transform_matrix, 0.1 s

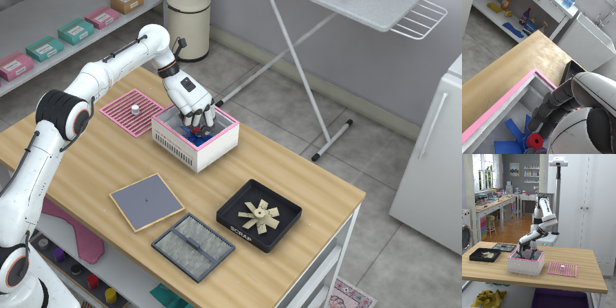R 762 141 69, 0 -1 -100, 22 -98 1, 24, tips 20 43 177, 34 89 178, 9 89 178, -14 61 79, -31 60 73. Base. Camera -117 -863 1318, 50 49 -71, 73 -68 6
matrix: 0.975 0.220 -0.004 0.762 0.220 -0.975 -0.013 0.141 -0.007 0.011 -1.000 0.069; gripper: 0.024; thumb: 0.020 0.043 0.177; index: 0.034 0.089 0.178; middle: 0.009 0.089 0.178; ring: -0.014 0.061 0.079; little: -0.031 0.060 0.073
base: 0.000 0.000 0.000

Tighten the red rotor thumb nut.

matrix: 0.868 0.496 0.003 0.761 0.496 -0.868 -0.007 0.142 -0.001 0.008 -1.000 0.070; gripper: 0.028; thumb: 0.020 0.042 0.176; index: 0.034 0.090 0.178; middle: 0.009 0.091 0.178
